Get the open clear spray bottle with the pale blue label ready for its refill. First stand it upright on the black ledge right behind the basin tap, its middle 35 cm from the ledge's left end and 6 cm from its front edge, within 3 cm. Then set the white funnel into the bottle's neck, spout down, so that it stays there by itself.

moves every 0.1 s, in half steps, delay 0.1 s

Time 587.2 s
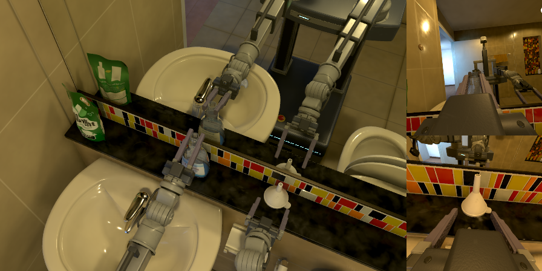C558 R557790367538546580590500457080e526761294 L500743402541472586590500457025e464761325

R520504542
R513502529
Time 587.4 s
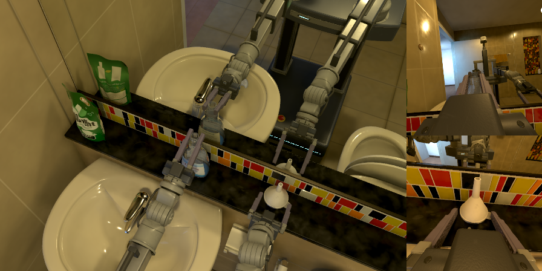C558 R560790371538547580590500457080e528761299 L500743402541472586590500457025e464761325

R507500514
R501498504500498500500
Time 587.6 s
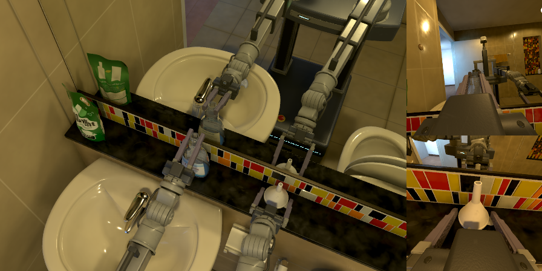C558 R561791374538548579590500457080e529761301 L500743402541472586590500457025e464761325

hold
R499498498500500500500
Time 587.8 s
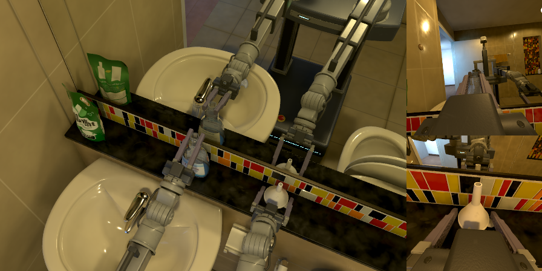C558 R561791374537548579590500457080e530761301 L500743402541472586590500457025e464761325

R499498498500500500496
hold
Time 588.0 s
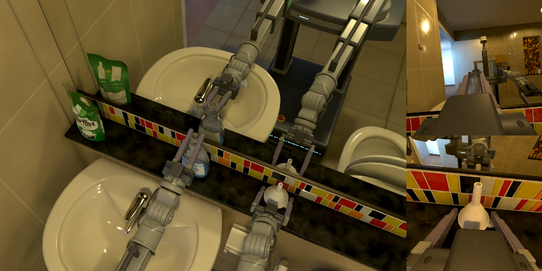C558 R561791374538548579590500457080e530761301 L500743402541472586590500457025e464761325

hold
R499496498500500500496
